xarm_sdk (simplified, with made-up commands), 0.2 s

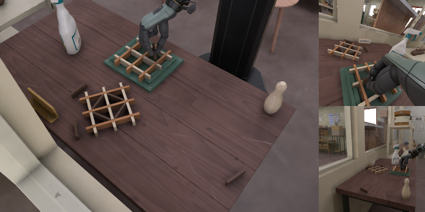R 506 -141 71, 26 12 -96, 59 -81 5, 3, tips 19 44 148, 30 65 150, 7 66 149, -14 52 67. Base. Camera 1151 296 777, -50 -33 -80, -52 85 -2
arm.set_servo_cartesian([506.2, -141.5, 70.6, 176.7, -16.3, 36.9])
arm.set_gripper_position(19)
arm.move_thumb(19.0, 44.0, 148.4)
arm.move_index(29.9, 65.3, 150.4)
arm.move_middle(7.2, 65.9, 149.5)
arm.move_ring(-13.7, 52.1, 67.4)
base.move(0.0, 0.0, 0.0)

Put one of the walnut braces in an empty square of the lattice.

arm.set_servo_cartesian([506.3, -142.3, 63.6, 176.5, -17.4, 36.4])
arm.set_gripper_position(0)
arm.move_thumb(24.6, 76.0, 134.4)
arm.move_index(27.1, 47.2, 142.5)
arm.move_middle(6.6, 51.8, 142.3)
arm.move_ring(-13.7, 52.2, 67.4)
